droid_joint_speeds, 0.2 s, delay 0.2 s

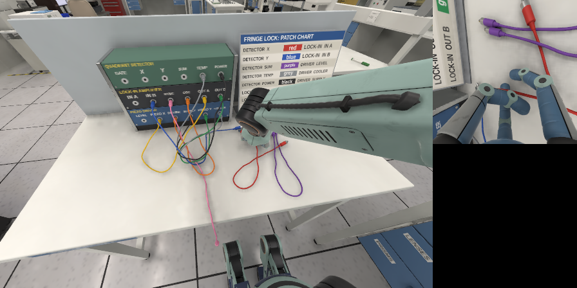R joints -15 -13 122 -45 43 -101, 442 -7 886, 46 -33 -83, -68 48 -56, 26, tips 0 28 102, 15 9 147, -15 9 147. Torso joints 36. Base. Head -9 49. Camera 96 198 1276, 65 -10 -75, -15 -99 0

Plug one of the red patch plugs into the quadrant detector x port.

[0.15, -0.03, 0.01, 0.08, -0.09, -0.17, 0.82, 0.000, 0.000, 0.000, 0.000, 0.000, 0.000, 0.000, 0.000, 0.000, 0.000, 0.000, 0.000, 0.00, 0.00, 0.00]
